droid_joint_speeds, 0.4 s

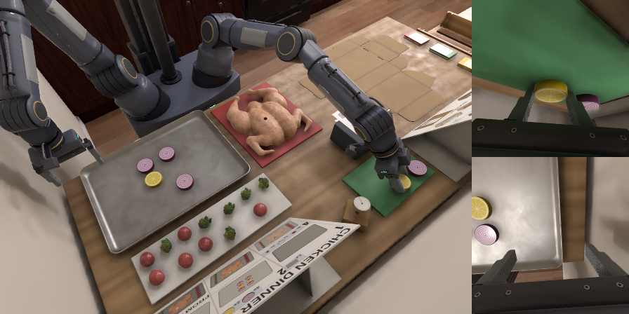R joints 21 -2 -12 113 -20 60 -23, 296 -420 119, 0 0 -100, 0 -100 0, 110. L joints 6 74 11 27 -56 51 -137, 809 317 28, 52 30 -80, -50 87 0, 51. Torso joints 491. Base. Camera 905 -255 742, -51 28 -82, 56 83 -7

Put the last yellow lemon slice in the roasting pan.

[0.00, 0.00, 0.00, 0.00, 0.00, 0.00, 0.00, 0.00, -0.06, -0.19, -0.05, 0.28, -0.03, -0.01, 0.16, 0.57, 0.000, 0.000, 0.000, 0.000]
